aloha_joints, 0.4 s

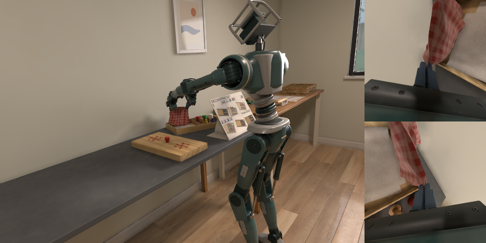R joints 85 1 -113 43 -119 53 -10, 718 -82 967, 63 -17 -76, 72 -25 65, 3. L joints 75 9 -92 35 -93 26 93, 757 64 970, 68 -36 -64, -61 22 -76, 3. Torso joints 483. Base. Camera -668 1257 1336, 71 -65 -25, -69 -72 -8
[1.315, 0.149, -1.606, 0.610, -1.627, 0.446, 1.630, 0.02, 1.476, 0.019, -1.977, 0.751, -2.074, 0.924, -0.174, 0.02, 0.483, 0.000, 0.000, 0.000]

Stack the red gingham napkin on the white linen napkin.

[1.320, 0.215, -1.663, 0.735, -1.680, 0.508, 1.757, 0.00, 1.463, 0.042, -1.940, 0.808, -1.993, 0.975, -0.213, 0.00, 0.483, 0.000, 0.000, 0.000]
